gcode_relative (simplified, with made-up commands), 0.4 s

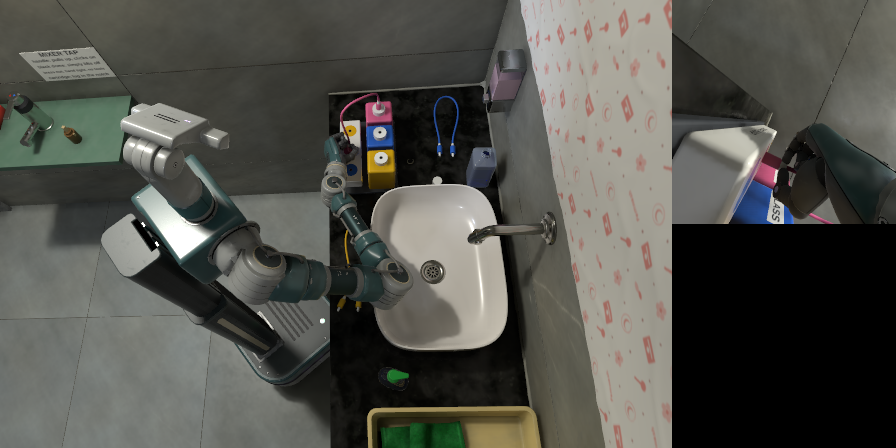R 523 121 85, 94 12 -31, -13 99 -1, 0, tips 18 35 105, 19 56 107, 7 43 68, -10 41 59, -22 41 54. Base. Camera 82 -538 1348, 17 35 -92, 77 -63 -10

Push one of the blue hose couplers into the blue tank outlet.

G91 G1 X0.0 Y0.0 Z0.0 A0.0 B0.0 C0.0 S14.5
M100 (thumb) 0.1 -4.0 0.4
M100 (index) -0.6 5.0 -0.1
M100 (middle) -1.0 -0.2 2.8
M100 (ring) 0.2 -0.3 3.1
M100 (little) 0.5 -0.9 2.8
